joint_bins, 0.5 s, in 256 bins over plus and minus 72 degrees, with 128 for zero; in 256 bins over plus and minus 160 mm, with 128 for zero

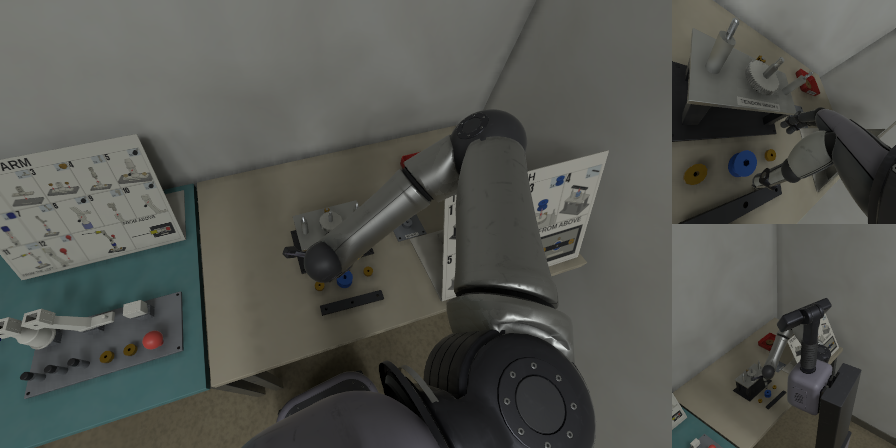R joints 101 39 41 127 49 85 -25, 384 -172 112, 0 0 -100, 57 -82 0, 73, tips 12 -3 105, 20 81 105, 5 82 105, -8 34 55. Torso joints 844. Base. Head -24 57. Camera 114 -30 743, 49 -22 -84, -41 -91 0

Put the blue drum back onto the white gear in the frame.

118 123 126 119 122 124 133 229 128 128 128 128 128 128 128 128 128 128 128 128 128 128 128 128 128 128
